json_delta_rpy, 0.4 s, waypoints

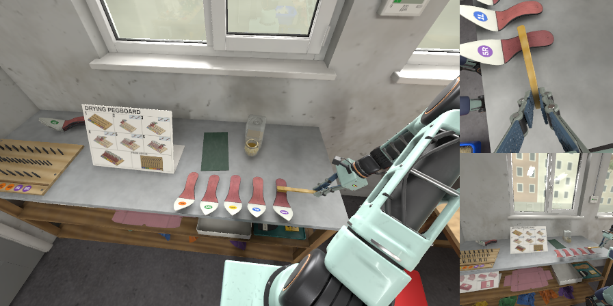R 436 -191 54, 2 43 -90, 100 -2 1, 13. Base. Head 6 49. Camera -2 143 759, 66 7 -75, 10 -99 0

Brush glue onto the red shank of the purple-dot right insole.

{"arm": {"position": {"x": 48.3, "y": -1.5, "z": -5.7}, "rotation": {"roll": -0.3, "pitch": 11.4, "yaw": 0.1}, "grip": 0.07}, "base": {"forward": 0.0, "left": 0.2, "turn_left": 0.0}, "head": {"pan": -0.2, "tilt": -0.1}}
